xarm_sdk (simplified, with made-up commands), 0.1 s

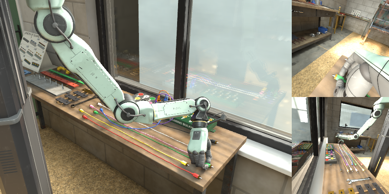R 614 -103 0, 24 -24 -94, -69 -72 0, 1, tips 22 40 128, 24 69 130, 8 52 86, -14 48 76. Base. Camera 182 -883 742, 19 88 -44, 98 -21 0
arm.set_servo_cartesian([613.9, -102.6, 0.3, 179.7, -19.7, -43.5])
arm.set_gripper_position(7)
arm.move_thumb(22.3, 40.3, 128.0)
arm.move_index(24.5, 68.6, 130.0)
arm.move_middle(8.2, 52.2, 86.1)
arm.move_ring(-13.5, 48.4, 76.4)
base.move(0.0, 0.0, 0.0)

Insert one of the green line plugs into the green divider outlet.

arm.set_servo_cartesian([614.0, -102.6, 3.2, 179.7, -19.7, -43.5])
arm.set_gripper_position(0)
arm.move_thumb(23.3, 45.3, 127.0)
arm.move_index(25.5, 63.6, 129.0)
arm.move_middle(8.2, 52.2, 82.1)
arm.move_ring(-13.5, 48.4, 73.9)
base.move(0.1, 0.0, 0.0)
